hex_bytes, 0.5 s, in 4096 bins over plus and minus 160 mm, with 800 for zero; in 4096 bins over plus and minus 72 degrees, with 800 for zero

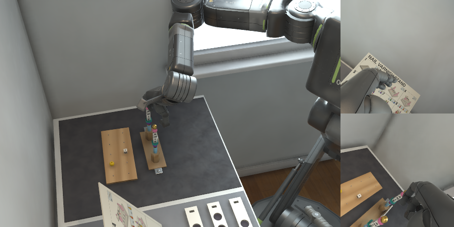R -45 885 863, 1 100 0, -53 0 85, 29, tips 16 17 107, 16 77 107, 6 44 74, -10 41 66, -21 40 59. L 225 702 391, -64 17 75, 76 -1 65, 96, tips 15 12 123, 21 -106 124, 4 -106 125, -13 -107 122, -28 -104 102. Base. Camera 1088, 0 71 71, 100 0 0

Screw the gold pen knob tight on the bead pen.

6EF79B54A802801667B1A800800800800800800800800800800800800800800800802804801800800800000800800800800800800800800800800800800800800800800800800
